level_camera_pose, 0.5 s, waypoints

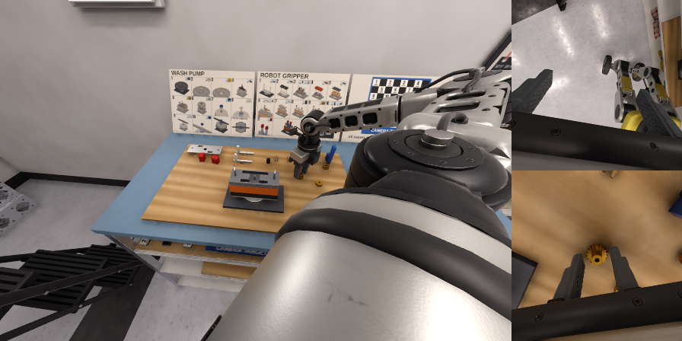R 170 461 453, 0 100 0, 78 0 62, 34. L -423 111 -207, 0 100 0, 63 0 77, 110. Base. Head -51 45. Camera 498, 0 70 71, 100 0 0
R542615363500600500578500562034 L394528198500600500563500577110 B500500500 E500500

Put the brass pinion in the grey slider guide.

R542615363500600500578500562000
